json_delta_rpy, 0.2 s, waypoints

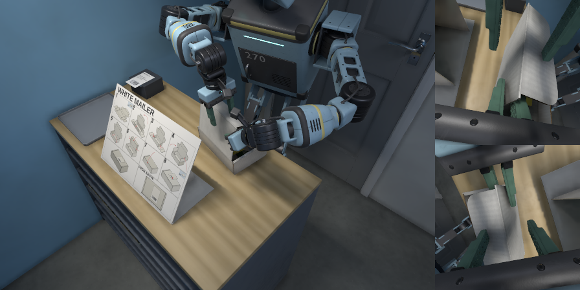R 538 41 214, -5 15 -99, 93 -36 -10, 65. L 557 84 166, -34 -72 -61, -93 37 8, 11. Base. Camera 1184 434 836, -60 -38 -71, -53 85 -2

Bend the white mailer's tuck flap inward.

{"right": {"position": {"x": -0.5, "y": -4.1, "z": 20.2}, "rotation": {"roll": -2.1, "pitch": 0.0, "yaw": 0.3}, "grip": 0.66}, "left": {"position": {"x": 0.8, "y": 0.0, "z": -6.6}, "rotation": {"roll": 0.9, "pitch": 0.8, "yaw": 0.3}, "grip": 0.05}, "base": {"forward": 0.0, "left": 0.1, "turn_left": 0.0}}
